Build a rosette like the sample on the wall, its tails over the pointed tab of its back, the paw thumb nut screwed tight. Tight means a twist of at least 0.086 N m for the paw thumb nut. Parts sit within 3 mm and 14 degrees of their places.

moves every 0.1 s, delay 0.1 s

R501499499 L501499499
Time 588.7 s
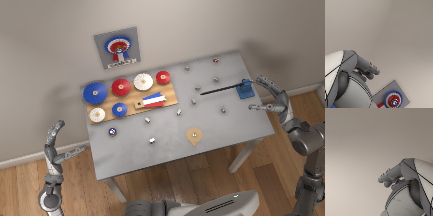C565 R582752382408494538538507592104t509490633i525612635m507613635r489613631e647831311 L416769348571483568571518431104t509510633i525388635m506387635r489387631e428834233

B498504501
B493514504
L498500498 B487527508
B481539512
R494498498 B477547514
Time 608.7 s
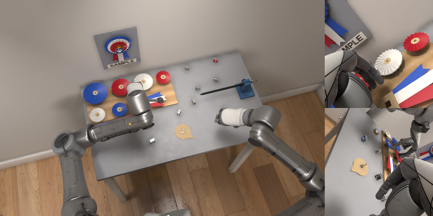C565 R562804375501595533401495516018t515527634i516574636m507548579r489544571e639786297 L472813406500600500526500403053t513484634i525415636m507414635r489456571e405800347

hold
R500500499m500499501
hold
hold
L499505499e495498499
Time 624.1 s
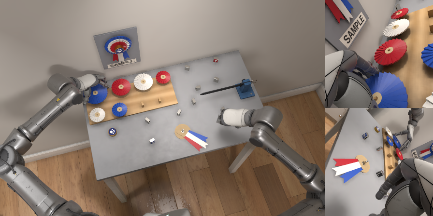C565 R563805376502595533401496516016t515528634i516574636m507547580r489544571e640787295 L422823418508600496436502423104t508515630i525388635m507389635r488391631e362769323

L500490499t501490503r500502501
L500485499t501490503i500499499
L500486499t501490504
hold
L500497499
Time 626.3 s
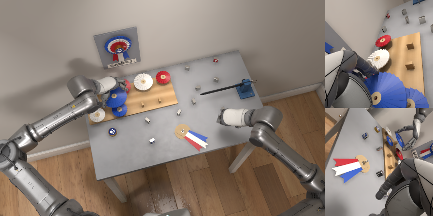C565 R563805376502595532401496516016t515528634i516574636m507547580r489544571e640786295 L448811406507600495433501426104t509510632i524387635m506389635r488391631e365765326

L547500477499503499500t499495501i500502500r501502500
L547500478t499495501
L547499478500503500500t499495501i500501500
L546499478500503500500t499493501r500502500
L547499478500503499500t500493501i500499499m501504500
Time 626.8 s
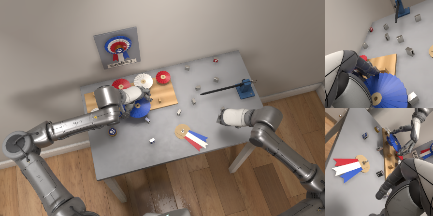C565 R563805376502595533401496516016t515528634i516574636m507547580r489544571e640786295 L474811394507600494429501429104t509511632i525389635m506389635r489391631e374769336

L547499478500503499500t500493501r500502500
L547499477499503499500t499494501r500503501e531508521
L546500478499503499500t499495501e535507521
L546501478500503500500t499496500e536508520
L545505478500502500500t499495500i499499499r500502500e538511518
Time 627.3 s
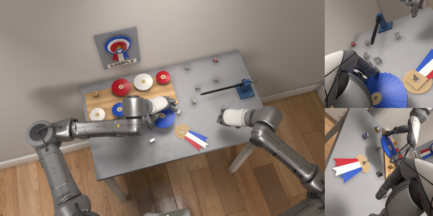C565 R563805376502595533401496516016t515528634i516574636m507547580r489544571e640786295 L500811383508599492426501433104t509511632i525388635m507389635r488391631e390774347

L543509479500502499500t500495501e537513515
L535514483500502499500t499495501i499499499
L526518487t499494501r500503501
L514518492t500492502
L505516496t500493501
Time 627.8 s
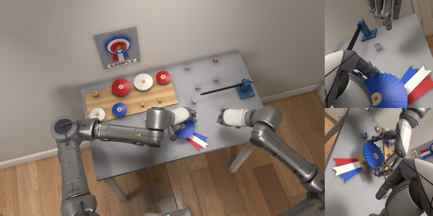C565 R564805376501595533401496516016t515528634i516574636m507547580r489544571e640787295 L520819374507599492424500435104t509510632i525389635m507389635r488392631e408781354

L500510498t500494501r501502500
Lt500493501
Lt499494501
Lt499494501
Lt499494501r500503501
Lt499494501
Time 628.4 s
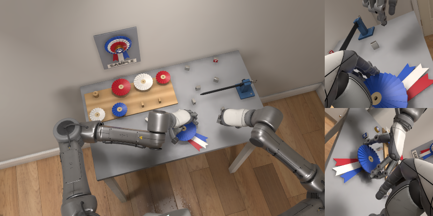C565 R563805375501595533401496516016t515528634i516574636m507547580r489544571e640787295 L521822374508599492424501435104t509510632i525388635m507389635r489391631e409785354

Lt500494501
L498499500t500495501m500503500r500501500
Lt499497500
Lt499498500i500498499
Lt499499500m500503501
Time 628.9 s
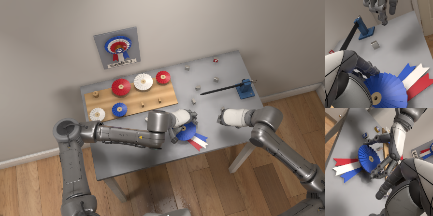C565 R563805376501595533401496516016t515528634i516574636m507547580r489544571e640787295 L520822374508599492424501435104t509510632i525388635m507389635r489391631e409785354

Lt499495501i500499499m500504501r500502500
L499500499500500499500t500494501
L498501499500500497500t500492502i500501500m500505500
L498502499499500496500t500492502r500503501
L498505499t500493502
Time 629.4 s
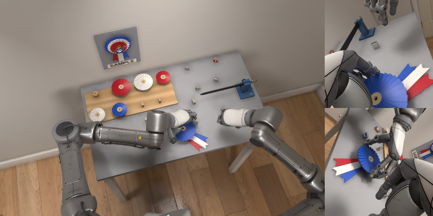C565 R564805376501595533401496516016t515528634i516574636m507547580r489544571e640787295 L520823374510599492424503435104t509511632i525389635m506390635r488391631e408786353

L499508499t500491502i499499499
L500510499
L499509499t500491502i499498499m500503500r500501500
L499508499t500492501
L499505499t500493501
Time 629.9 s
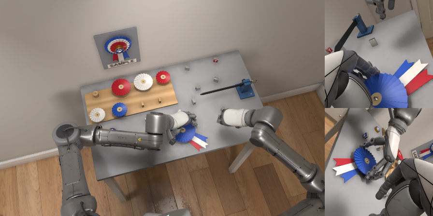C565 R563805376501595533401496516016t515528634i516574636m507547580r489544571e640787295 L520828374512599491424503435104t509511632i525389635m506390635r488392631e407790352

Lt500494502m501505501
Lt500496501m501504501
Lt500496501
Lt500492502
Lt500496501i500499500m500502500r500501500
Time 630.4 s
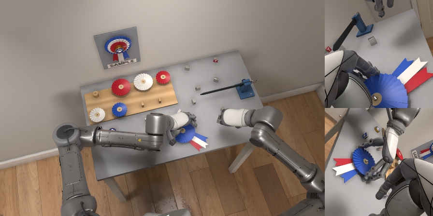C565 R563805376501595533401496516016t515528634i516574636m507547580r489544571e640787295 L520829374512599491424503435104t509512632i525389635m507390636r488392631e407791351

Lt500501500m500501500r500499500
Lm500499500
Lt500501500i500499500r500499500
Li500498499m500499500r500499500
Lt500501500i500498499m500498500r500498500
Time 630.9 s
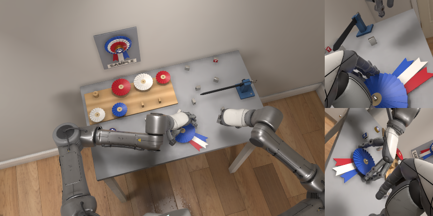C565 R563805376501595533401496516016t515528634i516574636m507547580r489544571e640787295 L520829374512599491424503435104t508514631i525388635m506389636r488391631e407791351

Lt499504498i500494497m500495498r500495499
Lt499507496i500491495m500492495r500489496
Lt499507495i500489493m500490493r500489495
Lt499506496i500489492m500489493r501491495
Li500493495m500493496r500492495
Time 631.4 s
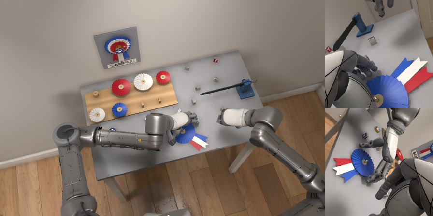C565 R563805376501595533401496516016t515528634i516574636m507547580r489544571e640787295 L520829374512599491424503435104t507522627i525378629m507379630r488379627e407791351

Li500497498
L499496499t500501499i500501501r500497498
L499490499
L499483499
L499479499
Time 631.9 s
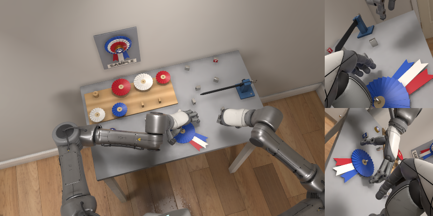C565 R563805376501595533401496516016t515528634i516574636m507547580r489544571e640787295 L520827374512599491424503435104t507524626i525374626m507374627r489373623e407790352

L499482499
hold
L499497500
hold
hold
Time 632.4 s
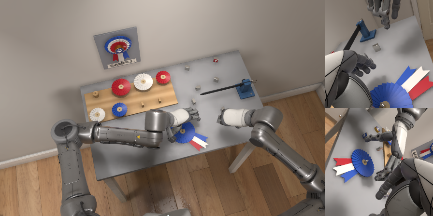C565 R563805376501595533401496516016t515528634i516574636m507547580r489544571e640787295 L520821374512599491424503435104t507524626i525374626m507374627r489373623e407785353

Li500500501
Lt500497502i500503503m500502501r499509503
Lt501493504i500510506m500506504r498545501
Lt501487506i501512507m500511507r499576475
Li501512506m500511507r501569450
Li501506503r501537453
Lr501509475
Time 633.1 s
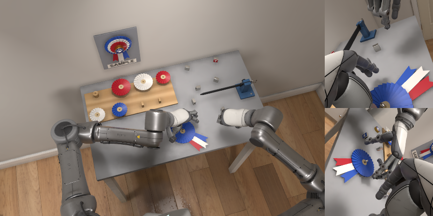C565 R563805376501595533401496516016t515528634i516574636m507547580r489544571e640787295 L520821374512599491424503435104t508513632i526385634m507384634r488448601e407785353

Lr501501493
Lr501500494
L498494500501500500500t500498501i500502501m500503500
L496485503502500500500
L491480509505498500500
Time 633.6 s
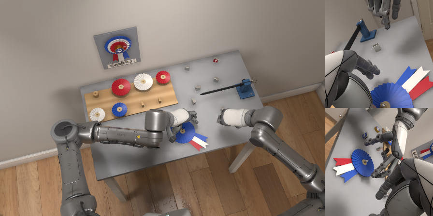C565 R563805376501595533401496516016t515528634i516574636m507547580r489544571e640787295 L520820374512599491424503435104t509510633i526388635m507387635r489457573e407785353

L484479516510496499500
L479481523515495498500
L476487527517494498500
L474493530516494498500e479505489
L471496535514493499500
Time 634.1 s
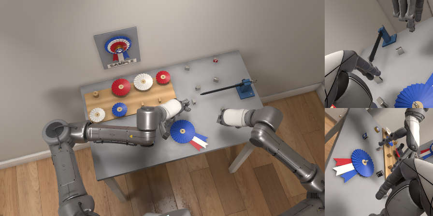C565 R563805375501595533401496516016t515528634i516574636m507547580r489544571e640787295 L511810386513598513429519432102t509508634i526391636m506390635r490457571e400782351

L468498539510492499500
L467499542505493499500
L467500543499493501500
L467499543494493503500
L470498541489493504500
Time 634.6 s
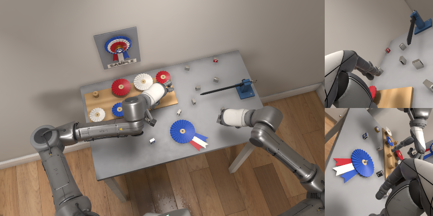C565 R563805376501595533401496516016t515528634i516574636m507547580r489544571e640786295 L494809408511596527439528426102t509508634i526391636m506390635r490457571e391782346

L472498540485494505500
L474499537485494505500
L476500533488495504500
L480504526492497503500
L487508516497498502500
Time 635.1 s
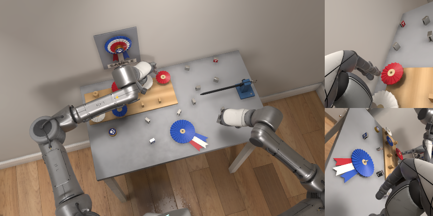C565 R563805376502595533401496516016t515528634i516574636m507547580r489544571e640786295 L479810429501600503446503416102t509508634i526391636m506390635r490457571e395770350

L494509507500499501500
hold
L499500499
hold
hold
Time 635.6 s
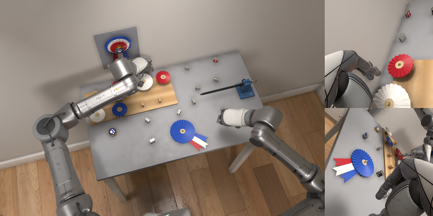C565 R563805376501595533401496516016t515528634i516574636m507547580r489544571e640786295 L475813433500600500447500415102t509508634i526391636m506390635r490457571e397770351

hold
hold
L500499498
hold
L500500499
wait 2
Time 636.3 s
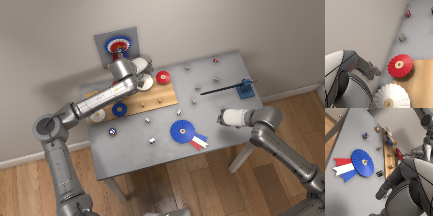C565 R563805376501595533401496516016t515528634i516574636m507547580r489544571e640786295 L475813433500600500447500415102t509508634i526391636m506390635r490457571e397770351

L499505499e502501501
L498512499e501504500
L498515499
L499515499
L499512499
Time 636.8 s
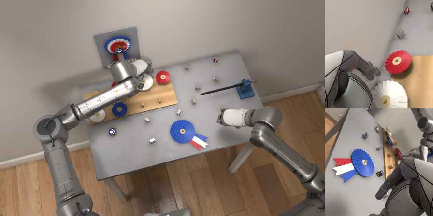C565 R563805376501595533401496516016t515528634i516574636m507547580r489544571e640786295 L475818433500600500447500415102t509508634i526391636m506390635r490457571e397771351

L499509499
hold
L500500499
hold
hold
Lt500498500i500498499m500502500
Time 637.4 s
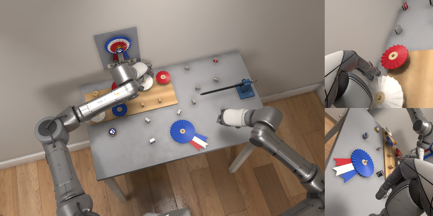C565 R563805376501595533401496516016t515528634i516574636m507547580r489544571e640786295 L475822433500600500447500415102t509508634i526391636m506390635r490457571e397774351

Lt501495500i500501499m500505500
Lt501492500i500504499m500508500
Lt502491500i500506499m500510500
Lt501496500m500505500
Lt501496500i500500499m500504500
Li500498500m500501500
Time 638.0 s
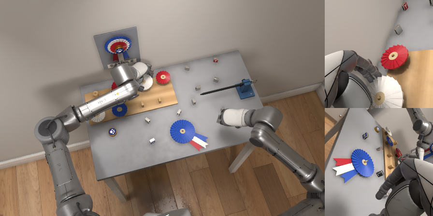C565 R563805376501595533401496516016t515528634i516574636m507547580r489544571e640786295 L475822433500600500447500415085t510500634i526399636m506399635r490457571e397774351

Lt500492501i500501501m500503500r500499498
Lt500492501m500504500r500500497
Lt500493501i500503500m500505500r500500497
Lt500493500m500506500r500500497
L499496499t500493500r500500497
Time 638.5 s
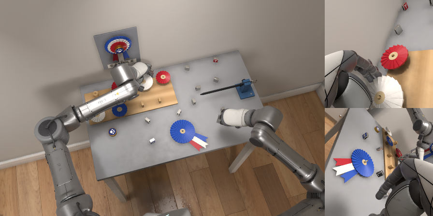C565 R563805376501595533401496516016t515528634i516574636m507547580r489544571e640786295 L475822433500600500447500415084t511498634i526398636m506398635r490456569e397774351

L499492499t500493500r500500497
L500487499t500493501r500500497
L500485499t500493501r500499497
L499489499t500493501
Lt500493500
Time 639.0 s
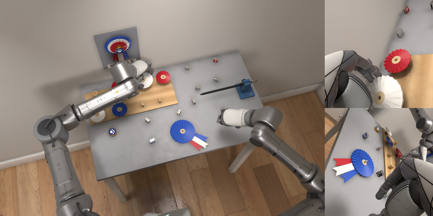C565 R563805376501595533401496516016t515528634i516574636m507547580r489544571e640786295 L475817433500600500447500415083t511498634i526399636m506399635r490456564e397772351

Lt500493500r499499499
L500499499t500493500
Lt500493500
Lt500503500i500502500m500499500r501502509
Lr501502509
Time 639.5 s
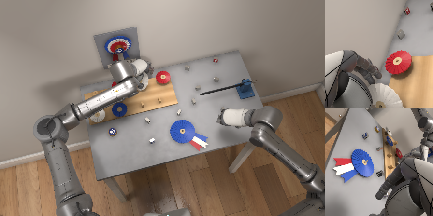C565 R563805376501595533401496516016t515528634i516574636m507547580r489544571e640786295 L475817433500600500447500415074t512492634i526400636m506404635r489455562e397771351

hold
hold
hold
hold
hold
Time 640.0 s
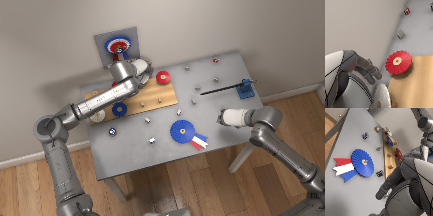C565 R563805376501595533401496516016t515528634i516574636m507547580r489544571e640786295 L475817433500600500447500415078t511496634i526402636m506402635r490457571e397771351

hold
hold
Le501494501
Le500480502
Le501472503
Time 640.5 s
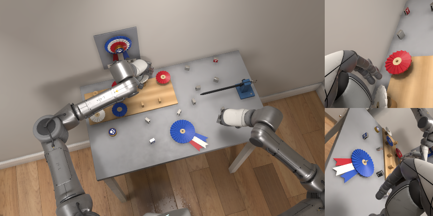C565 R563805376501595533401496516016t515528634i516574636m507547580r489544571e640786295 L475817433500600500447500415078t511496634i526402636m506402635r490457571e397770351

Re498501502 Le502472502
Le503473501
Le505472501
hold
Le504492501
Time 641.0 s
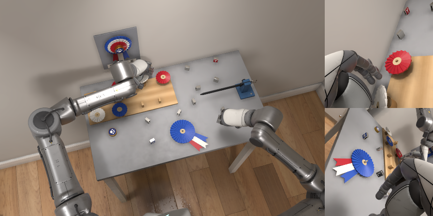C565 R563805375501595533401496516016t515528634i516574636m507547580r489544571e640787295 L475817433500600500447500415078t511496634i526402636m506402635r490457571e397754351

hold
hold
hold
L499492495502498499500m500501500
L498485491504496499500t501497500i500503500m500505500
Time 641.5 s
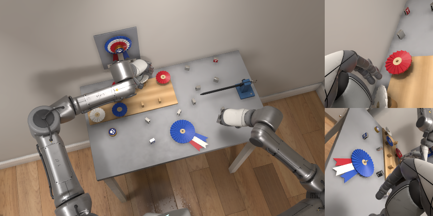C565 R563805376501595533401496516016t515528634i516574636m507547580r489544571e640787295 L475816433500600500447500415078t511496634i526402636m506402635r490457571e397752351

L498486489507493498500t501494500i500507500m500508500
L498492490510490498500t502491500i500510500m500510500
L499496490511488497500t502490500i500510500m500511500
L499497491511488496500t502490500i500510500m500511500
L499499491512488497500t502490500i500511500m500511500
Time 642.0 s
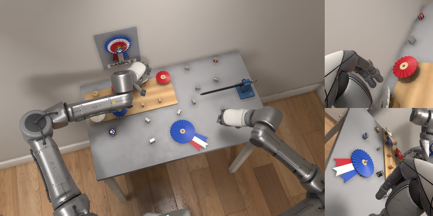C565 R563805375501595533401496516016t515528634i516574636m507547580r489544571e640787295 L474811429502599515461515409059t512487634i526411636m506413635r490457571e390754348

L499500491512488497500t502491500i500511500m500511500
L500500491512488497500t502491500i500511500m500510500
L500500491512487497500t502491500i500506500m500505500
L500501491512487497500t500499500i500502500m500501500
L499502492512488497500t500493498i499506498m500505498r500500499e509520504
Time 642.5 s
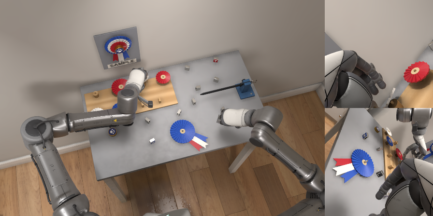C565 R563805376501595533401496516016t515528634i516574636m507547580r489544571e640787295 L474810426502593538484537409029t515473634i526427636m506429635r490457571e388765347

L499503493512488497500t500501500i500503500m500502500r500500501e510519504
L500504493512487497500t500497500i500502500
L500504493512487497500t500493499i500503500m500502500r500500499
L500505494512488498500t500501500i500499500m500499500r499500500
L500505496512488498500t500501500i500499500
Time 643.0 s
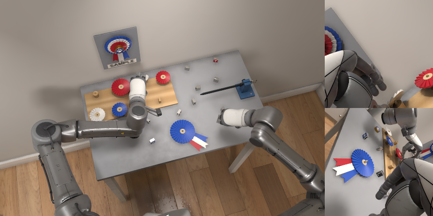C565 R563805376501595533401496516016t515528634i516574636m507547580r489544571e640787295 L474810423496582557508558419022t515469634i525431635m506431635r490457572e393776348

L499505497512487497500t500502501r500500501
L499506497512487497500e521520505
L500506498512487497500e523519505
L500507501510489498500e522518504
L499508503508491499500e517516502
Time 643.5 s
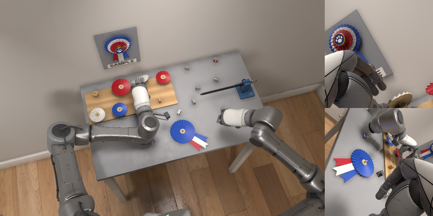C565 R563805376502595533401496516016t515528634i516574636m507547580r489544571e640787295 L473812422485567572528573438022t515468634i525430635m506430635r489457572e403787350

L498505502505495499500e511510501
Le504502501
L499505500
hold
hold
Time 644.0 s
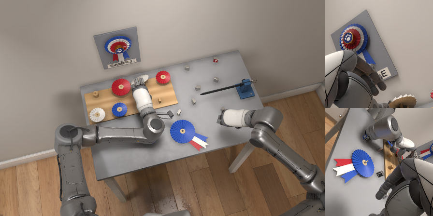C565 R563805375501594533401496516016t515528634i516574636m507547580r489544571e640787295 L473813423481562576535577447022t515468634i525430635m506430635r489457572e407791351

hold
L500502498
L501498497500500500500
L501494498
L500492498499500500500
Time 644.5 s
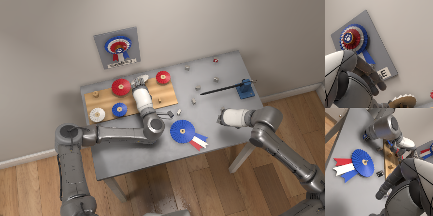C565 R563805375501595533401496516016t515528634i516574636m507547580r489544571e640787295 L473813423481562576535577447022t515468634i525430635m506430635r489457572e407791351

L499494499495500499500
L499498501491500497500
L498503502489501497500
L497505504488501497500
L497506505489500496500
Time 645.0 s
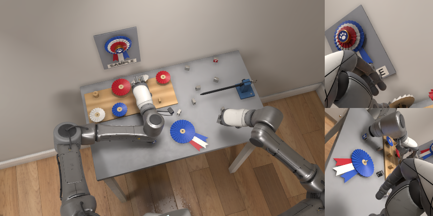C565 R563805375501595533401496516016t515528634i516574636m507547580r489544571e640787295 L473813424483571569536569438022t515468634i525430635m506430635r489457572e406789351

L498506505490500497500e499495501
L498503503494500498500
hold
hold
hold
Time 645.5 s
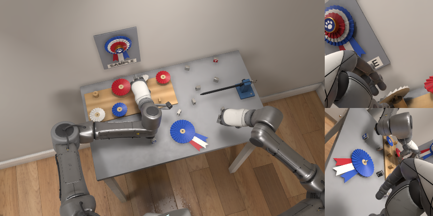C565 R563805376501595533401496516016t515528634i516574636m507547580r489544571e640787295 L473816426487581558539558429022t515468634i525430635m506430635r489457572e405788351

L497502503
L495506507
L495507509
L496505507
L498502503
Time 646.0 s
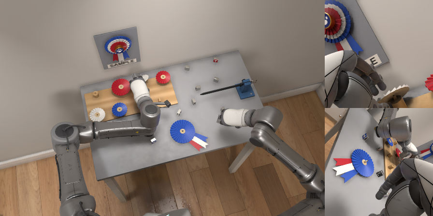C565 R563805376501595533401496516016t515528634i516574636m507547580r489544571e640787295 L471818429486581558540558429022t515468634i525430635m506430635r489457572e405788351

L499500500
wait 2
Lt500497500i500503500m500503500
Lt501495500i500505500m500505500
Li500505500
Lt501496500i500505500m500505500
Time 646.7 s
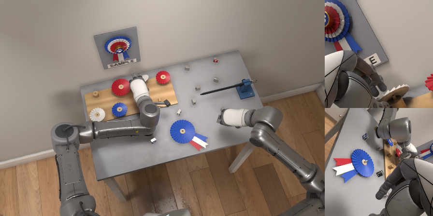C565 R563805376501595533401496516016t515528634i516574636m507547580r489544571e640787295 L471819429487580558539558429015t516465634i526434635m506433635r489457572e405789351

Lt501497500i500505500m500505500
Lt500497500i500505500m500505500
Lt501497500i500506500m500505500
Lt501497500i500506500m500505500
Lt500498500i500501499m500505500
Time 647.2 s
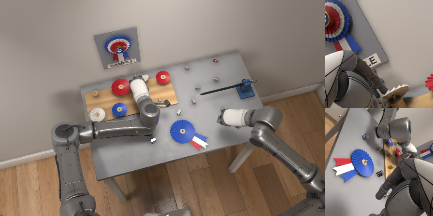C565 R563805376501595533401496516016t515528634i516574636m507547580r489544571e640787295 L471819429487580558539558429005t517461634i526440636m506441635r489457572e405789351

Lt500497499i499503499m500501499
Lt501492497i499504498m500501498r500500498
Lt501488496i499506498m500503497r500500497
Lt501489496i499507497r500500497
Lt501490497m500505498r500500497
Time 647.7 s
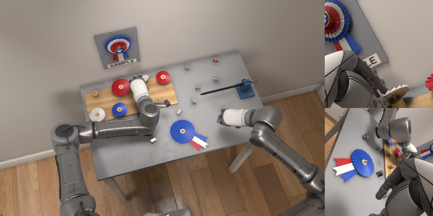C565 R563805376501595533401496516016t515528634i516574636m507547580r489544571e640787295 L471819429487580558539558429002t517459634i526441636m507441635r489457569e405789351

L499498500t501490497r500500497
L499494502t501491497i498507498r500500497
L498489504t501490497i498506498r500500497
L498485504
L500481503t501490497r500499497
